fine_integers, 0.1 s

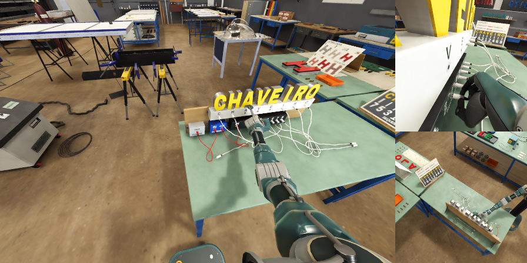R 687 -552 50, 51 -17 -85, -7 -99 16, 0, tips 16 36 106, 18 56 109, 6 45 63, -10 43 56, -22 42 51. Base. Head -11 46. Camera 130 -21 666, 68 -14 -72, -20 -98 0
68679,-55172,5042,28660,-337,7901,0,1641,3567,10588,1839,5639,10872,640,4460,6264,-982,4250,5602,-2177,4188,5101,0,0,0,-2001,7989

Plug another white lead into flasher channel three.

69187,-54966,5103,28667,-274,7951,20,2036,5685,9214,2347,3495,9241,637,4462,6255,-989,4258,5567,-2139,4194,5107,7,-2,2,-1988,7992
